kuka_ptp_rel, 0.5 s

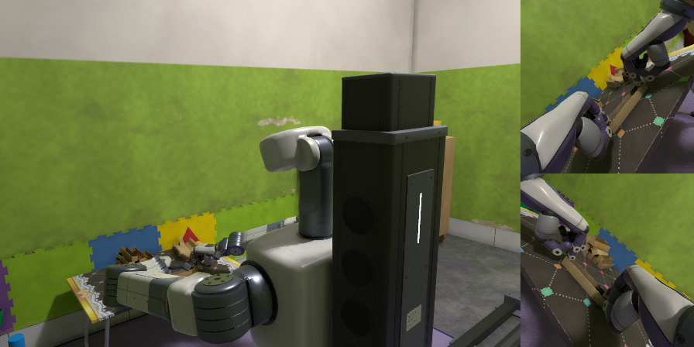R joints 81 24 -106 55 -121 5 -142, 806 -105 317, 41 23 -88, 78 40 47, 0, tips 21 44 80, 17 47 124, 6 44 74, -10 40 66, -22 39 59. L joints 80 15 -105 52 40 -10 56, 801 20 317, 41 -23 -88, -77 44 -47, 0, tips 21 -44 80, 17 -48 125, 6 -43 75, -10 -40 66, -22 -39 60. Torso joints 105. Base. Camera -452 537 966, 77 -61 -19, -62 -78 -3

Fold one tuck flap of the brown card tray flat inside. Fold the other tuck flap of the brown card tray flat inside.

R: PTP_REL {A1 -0.40, A2 -0.36, A3 2.42, A4 0.65, A5 -1.79, A6 2.01, A7 0.29}
R: SET_index({index_x 0.4, index_y 1.3, index_z 0.4})
L: PTP_REL {A1 0.55, A2 -0.91, A3 0.08, A4 -0.02, A5 0.46, A6 -0.96, A7 -0.01}
